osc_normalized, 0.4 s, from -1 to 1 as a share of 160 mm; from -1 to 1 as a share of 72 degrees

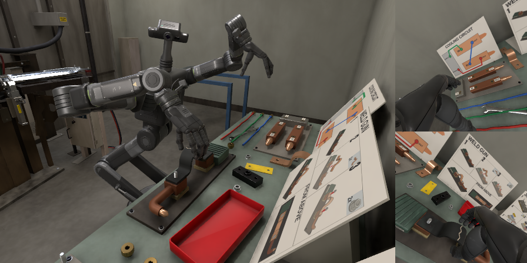R 355 -524 115, 0 -1 -100, 96 -27 0, 57, tips 15 11 125, 21 83 125, 4 83 125, -12 84 122, -27 86 109. L 501 -45 267, 0 0 -100, -100 0 0, 96, tips 15 12 123, 21 -106 124, 4 -106 125, -13 -107 122, -28 -104 102. Base. Camera 538 -1095 437, -25 88 -40, 96 28 1

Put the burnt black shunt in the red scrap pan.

[0.000, 0.000, 0.000, 0.000, 0.000, 0.000, 0.01, -0.001, 0.033, 0.000, 0.000, -0.033, 0.004, 0.000, -0.033, -0.001, 0.000, -0.035, 0.000, 0.001, -0.045, -0.001, 0.000, 0.000, 0.000, 0.000, 0.000, 0.000, -1.00, 0.000, 0.000, 0.000, 0.000, 0.000, 0.000, 0.000, 0.000, 0.000, 0.000, 0.000, 0.000, 0.000, 0.000, 0.000, 0.000, 0.000, 0.000]
